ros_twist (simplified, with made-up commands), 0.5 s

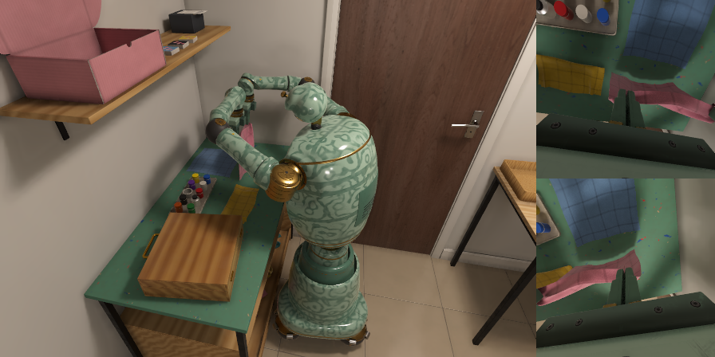R 608 -189 1019, 7 3 -100, 35 -94 0, 2. L 546 -32 1019, 7 1 -100, 35 -94 1, 3. Base. Camera -358 926 1750, 48 -64 -60, -81 -59 -2

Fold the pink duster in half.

right_twist: {linear: {x: -0.069, y: -0.023, z: -0.043}, angular: {x: -0.02, y: 0.06, z: -0.02}}
right_gripper: {position: 0.000}
left_twist: {linear: {x: -0.069, y: -0.023, z: -0.045}, angular: {x: -0.01, y: 0.05, z: 0.00}}
left_gripper: {position: 0.005}
cmd_vel: {linear: {x: 0.000, y: 0.000}, angular: {z: 0.000}}
